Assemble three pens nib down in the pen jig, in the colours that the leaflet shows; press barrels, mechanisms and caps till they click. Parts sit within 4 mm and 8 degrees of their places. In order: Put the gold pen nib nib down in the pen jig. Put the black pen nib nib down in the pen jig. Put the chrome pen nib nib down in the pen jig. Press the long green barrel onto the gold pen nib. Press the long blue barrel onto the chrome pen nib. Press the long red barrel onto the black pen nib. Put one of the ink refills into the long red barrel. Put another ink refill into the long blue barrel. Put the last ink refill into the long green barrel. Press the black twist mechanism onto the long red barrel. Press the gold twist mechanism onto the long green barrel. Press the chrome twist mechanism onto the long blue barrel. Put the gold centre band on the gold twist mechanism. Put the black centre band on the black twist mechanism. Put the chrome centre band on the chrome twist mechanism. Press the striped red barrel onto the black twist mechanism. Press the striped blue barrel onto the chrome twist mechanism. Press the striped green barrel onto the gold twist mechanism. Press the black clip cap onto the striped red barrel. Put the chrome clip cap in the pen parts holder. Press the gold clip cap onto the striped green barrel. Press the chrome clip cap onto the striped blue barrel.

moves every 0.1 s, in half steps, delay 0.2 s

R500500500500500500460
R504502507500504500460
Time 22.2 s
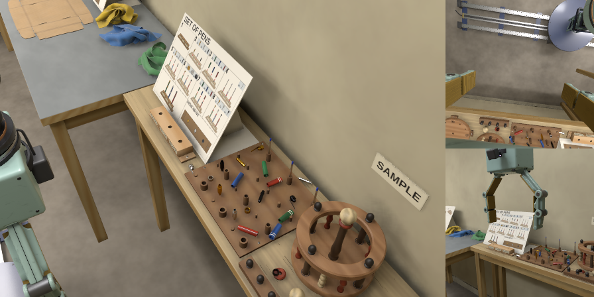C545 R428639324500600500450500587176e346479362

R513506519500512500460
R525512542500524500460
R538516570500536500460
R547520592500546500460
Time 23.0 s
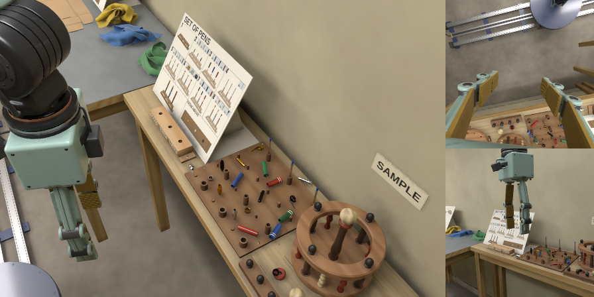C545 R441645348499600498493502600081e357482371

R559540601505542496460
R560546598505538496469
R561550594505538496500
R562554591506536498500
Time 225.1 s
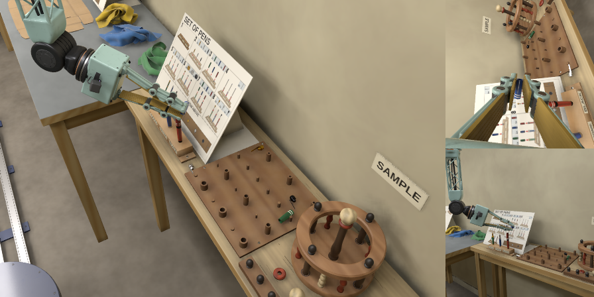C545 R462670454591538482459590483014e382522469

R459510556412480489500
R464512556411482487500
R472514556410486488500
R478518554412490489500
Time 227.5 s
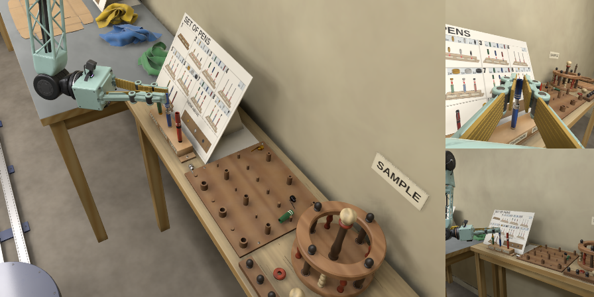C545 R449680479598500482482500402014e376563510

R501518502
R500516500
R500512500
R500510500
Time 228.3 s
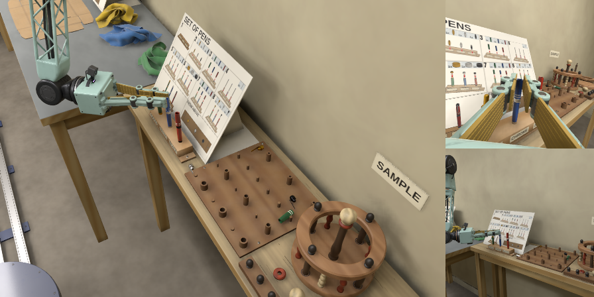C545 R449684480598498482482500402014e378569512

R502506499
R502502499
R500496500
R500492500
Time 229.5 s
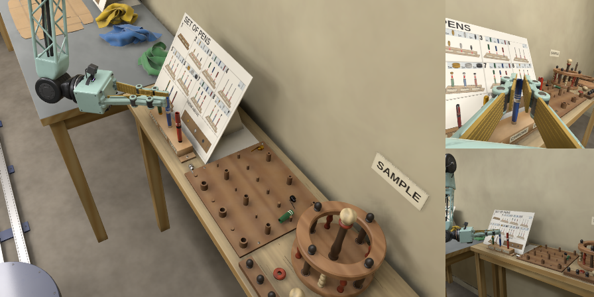C545 R449684480598500482482500402014e377567511

hold
hold
hold
hold
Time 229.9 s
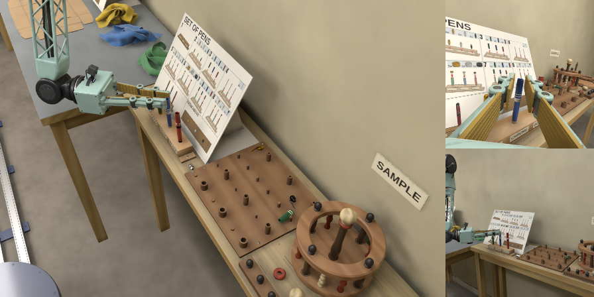C545 R449684480598500482482500402024e377568512

hold
hold
hold
hold
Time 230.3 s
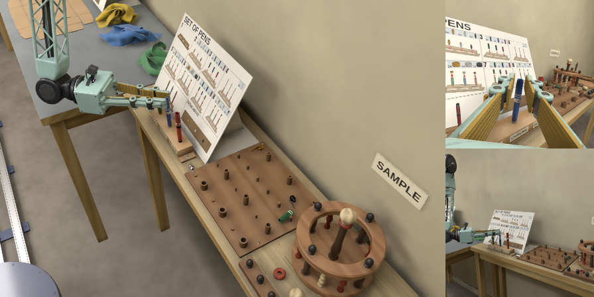C545 R449684480598500482482500402024e377568511

hold
hold
hold
R492498501
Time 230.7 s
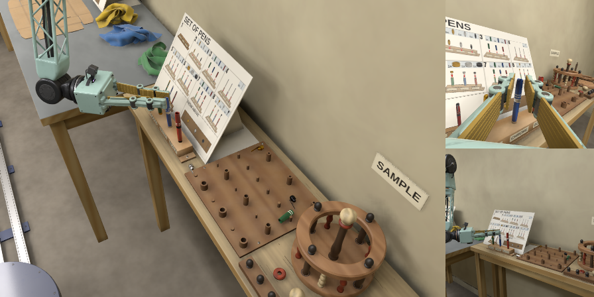C545 R449684480598500482482500402024e377568511

R480494498503500501500
R463490478515500506500
R455488452530504513497
R468490418547508520500
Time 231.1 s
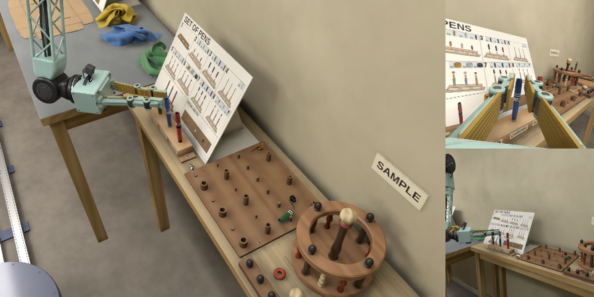C545 R445683478598502482482504402024e374565512

R494494399559514527500
R523498399560518529500
R541498413555522526500
R553502424549522526500
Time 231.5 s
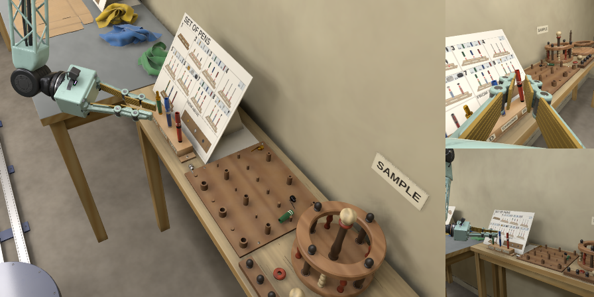C545 R443681460595524481473538412021e378545497

R559502430546522525500
R565502434544522523500
R572504436544524523500
R576504437544526523500
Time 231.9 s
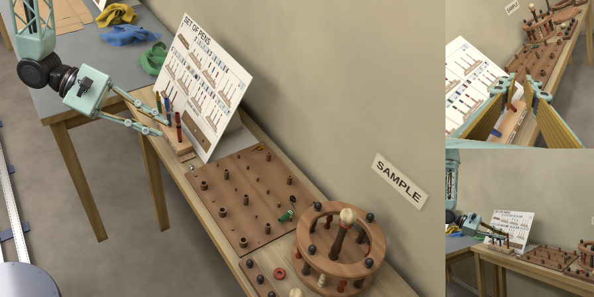C545 R455682445586545478453559435021e388526468

R582506437542528524500
R590508436542530524500
R598510434544534525500
R602512432542536526500
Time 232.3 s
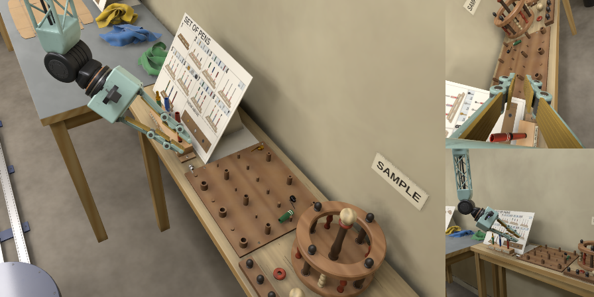C545 R473684431574564477432566467021e393514441

R603514436540538525500
R587512450532532519500
R566510465523524513500
R550508473518520511500
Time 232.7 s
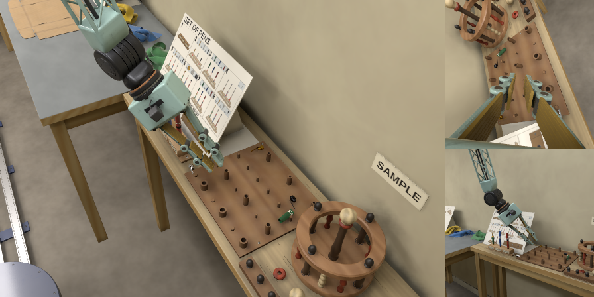C545 R493687418555581479418557505021e399512421

R544510475513518508500
R543508477511516507500
R538508481511514507500
R538508481511516507500
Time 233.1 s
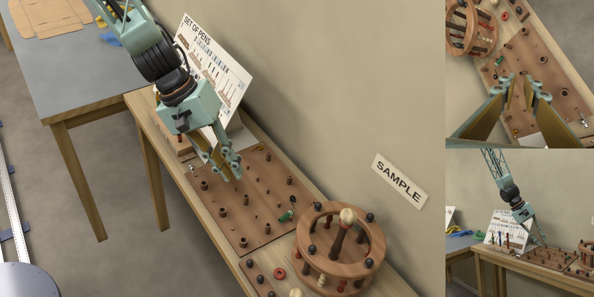C545 R503689412546587481416550523021e405515414

R536510482508516506500
R536508482508516506500
R537510479509516508500
R539512479509518508500
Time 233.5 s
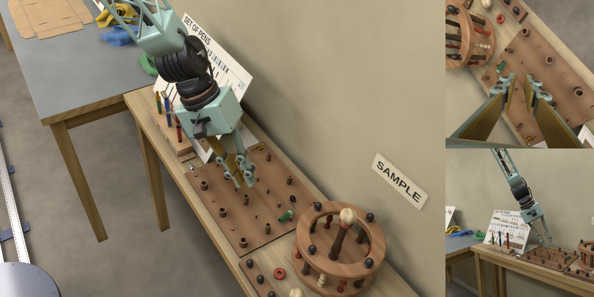C545 R511691408539590482417543536021e410519410

R545514477509522509500
R551520470512528511500
R558528466513532515500
R559534463513534515500
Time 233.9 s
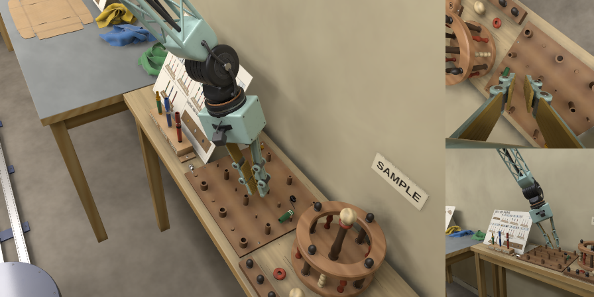C545 R520694403528594483422533553021e418527406

R553534468511534515500
R538530475508528510500
R524522484506518506500
R509510491503510501500
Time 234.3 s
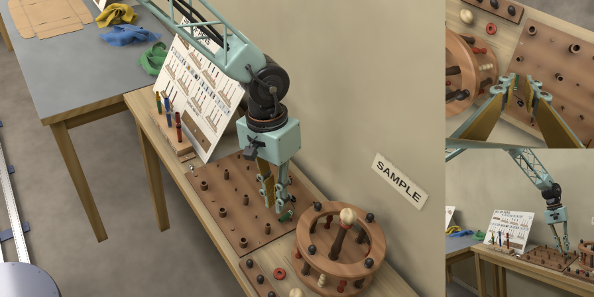C545 R531701396512598486434519572021e430542400

hold
hold
R500498500
hold
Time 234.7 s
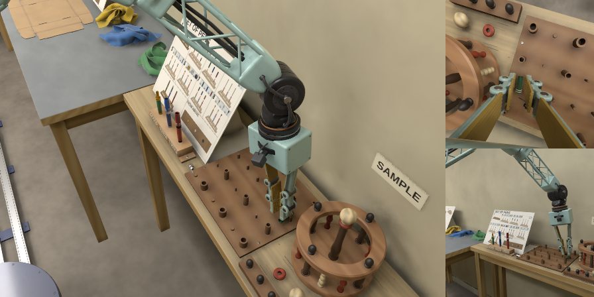C545 R532702395511599487437517576021e432545399

hold
R501516497
R503530497
R503538497
R501532497
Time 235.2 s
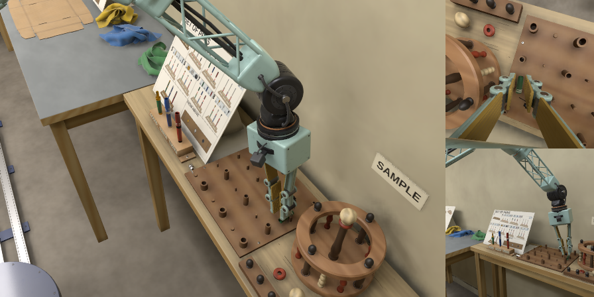C545 R532704395511598486437517576021e433547399

R501524497
R502514499
R500504500
hold
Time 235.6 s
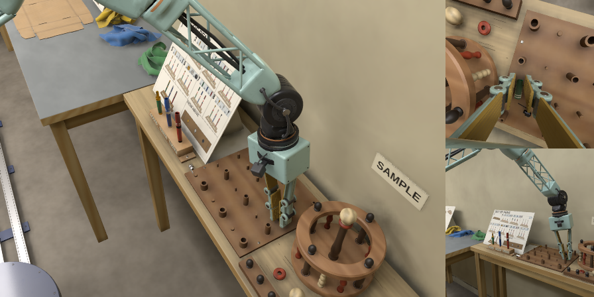C545 R533711394511598486437517576021e435550398

R500500500500498500479
hold
hold
hold
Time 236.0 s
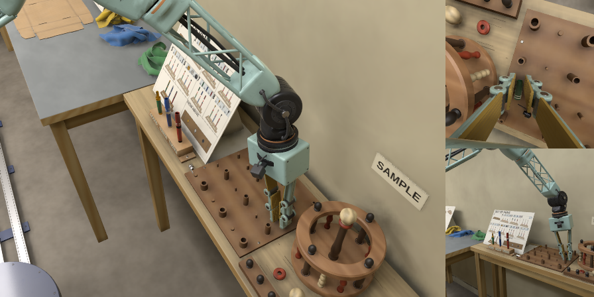C545 R533711394511598486436517575020e435550398

hold
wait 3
R500492500
R500482500
R500462500
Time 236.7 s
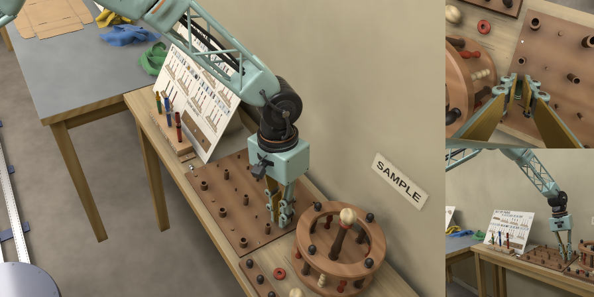C545 R533711394511598486436517575014e435550398

R497444503499498498500
R483424518495482491500
R467412534491464484500
R454414547485456480500
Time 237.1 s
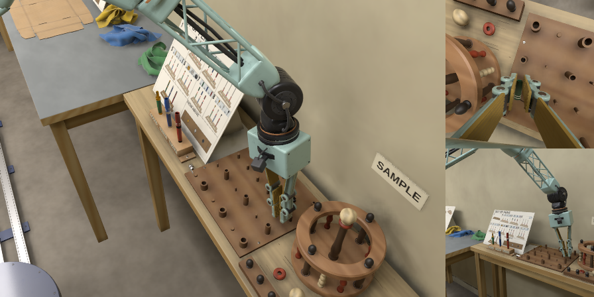C545 R533701395513598486435519574014e429541399

R450428552482456478500
R454446551482460483500
R460458545483468487500
R466468537484472491500
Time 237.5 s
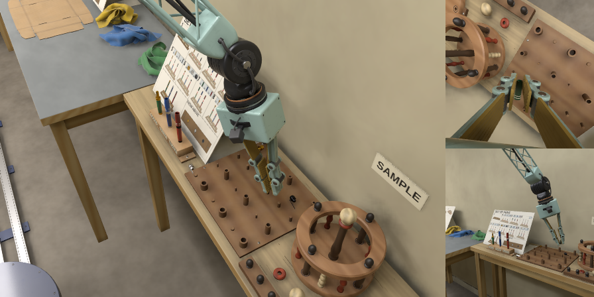C545 R523685405534593484420538547014e412520407

R469476533486476490500
R470478531486478490500
R472482530487480492500
R470482531487480492500
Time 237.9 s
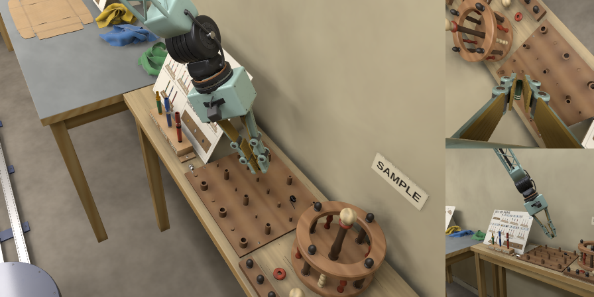C545 R516678413546587482417549525014e403513412

R468482532484480491500
R470484535484478489500
R466482539482478489500
R458482546477474487500
